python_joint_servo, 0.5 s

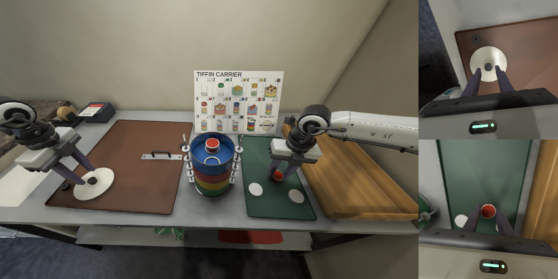R joints 94 55 -106 110 -92 77 -116, 427 -257 33, 0 0 -100, -16 -99 0, 43. L joints 110 78 -118 103 -87 81 -69, 409 434 68, 0 -1 -100, 100 -5 0, 42. Torso joints 379. Base. Head 0 45. Camera 151 0 500, 71 0 -71, 0 -100 0
right.servo_j([1.632, 0.962, -1.850, 1.918, -1.613, 1.346, -2.022])
right.gripper.move(0.043)
left.servo_j([1.920, 1.355, -2.058, 1.803, -1.525, 1.412, -1.199])
left.gripper.move(0.042)
torso.move(0.379)
base.move(0.000, 0.000, 0.000)
head.move(-0.001, 0.786)

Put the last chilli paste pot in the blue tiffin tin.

right.servo_j([1.749, 0.896, -1.746, 2.034, -1.485, 1.491, -1.853])
right.gripper.move(0.040)
